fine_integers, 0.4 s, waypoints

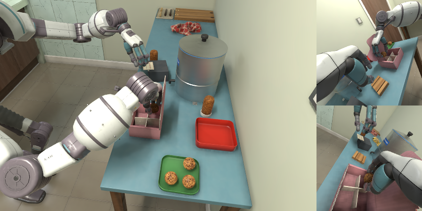R 837 13 103, 5 10 -99, 25 96 11, 39, tips 21 28 153, 30 88 154, 5 88 155. L 740 226 179, 29 -24 -93, -70 60 -38, 26, tips 21 -35 153, 30 -81 154, 6 -81 154. Base. Camera 915 -686 759, -6 73 -68, 99 11 4
83678,1261,10273,4024,30771,1627,3920,2146,2827,15281,3014,8766,15433,546,8810,15502,74008,22599,17907,-12223,26668,-5211,2579,2104,-3494,15320,3027,-8118,15423,609,-8108,15418,0,0,0

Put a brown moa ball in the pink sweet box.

83651,1018,7333,3887,30782,1638,2422,2144,3117,15281,2928,8564,15426,633,8512,15403,74040,22577,17886,-12223,26670,-5204,2581,2117,-3471,15324,3030,-8125,15421,611,-8084,15417,-2,-6,-2
